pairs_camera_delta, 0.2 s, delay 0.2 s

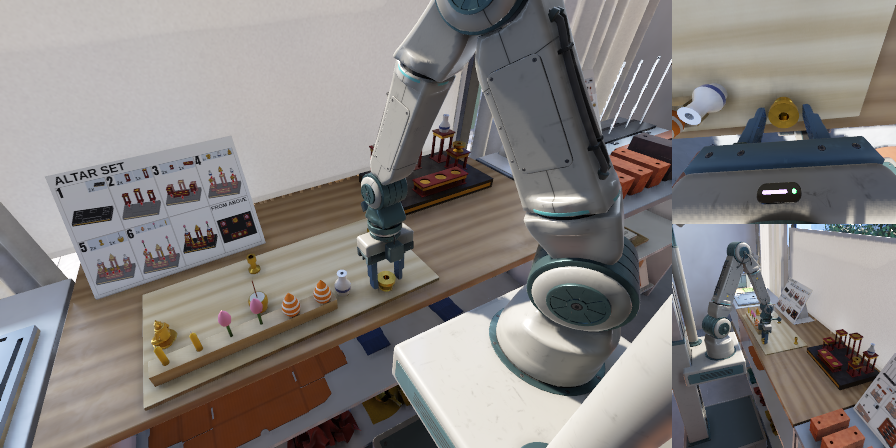R 113 121 744, 10 85 52, 91 -29 30, 52. Base. Camera 587, -6 -80 -60

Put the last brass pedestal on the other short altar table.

position x=+0 y=+0 z=+0 rotation rx=+0.1 ry=-0.1 rz=+0.1 grip=-8 | base forward=+0 left=+0 turn_left=+0.0
